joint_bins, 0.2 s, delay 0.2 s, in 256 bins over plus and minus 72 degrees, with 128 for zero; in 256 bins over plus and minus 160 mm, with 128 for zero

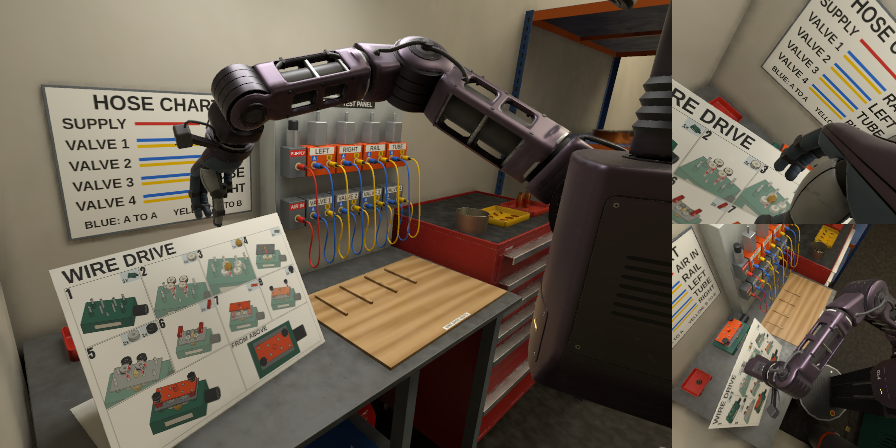R joints 122 4 -119 76 90 -73 90, 590 24 324, 0 0 -100, 94 -35 0, 40, tips 13 13 104, 20 66 106, 5 66 105, -8 33 56, -18 33 50. Torso joints 732. Base. Camera 150 432 497, 45 -84 -30, -88 -48 4

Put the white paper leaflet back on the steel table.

done
